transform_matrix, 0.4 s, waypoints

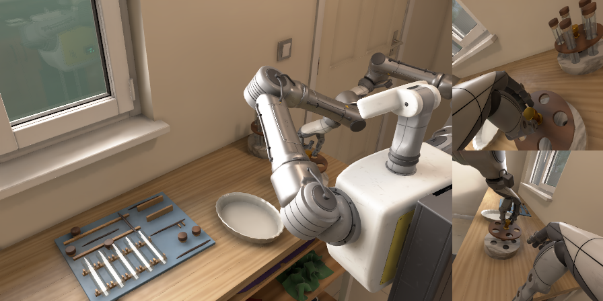R 559 -367 1025, -24 28 -93, 35 92 18, 104, tips 9 -10 133, 25 112 135, 6 113 135, -11 113 131. L 508 -138 992, 0 0 -100, -67 -75 0, 25, tips 15 -29 134, 25 -70 135, 7 -69 135, -11 -43 71. Base. Camera -424 741 1799, 73 -42 -54, -50 -86 -1
right matrix: -0.905 0.348 -0.245 0.559 0.278 0.919 0.279 -0.367 0.322 0.184 -0.929 1.025; gripper: 0.104; thumb: 0.009 -0.010 0.133; index: 0.025 0.112 0.135; middle: 0.006 0.113 0.135; ring: -0.011 0.113 0.131
left matrix: 0.746 -0.666 -0.004 0.508 -0.666 -0.746 0.004 -0.138 -0.006 -0.001 -1.000 0.992; gripper: 0.025; thumb: 0.015 -0.029 0.134; index: 0.025 -0.070 0.135; middle: 0.007 -0.069 0.135; ring: -0.011 -0.043 0.071
base: 0.000 0.000 0.000

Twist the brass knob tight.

right matrix: -0.905 0.348 -0.245 0.560 0.278 0.919 0.278 -0.367 0.322 0.183 -0.929 1.025; middle: 0.007 0.113 0.135
left matrix: 0.262 -0.965 -0.003 0.509 -0.965 -0.262 0.000 -0.138 0.000 0.003 -1.000 0.992; gripper: 0.023; thumb: 0.015 -0.027 0.134; index: 0.025 -0.064 0.135
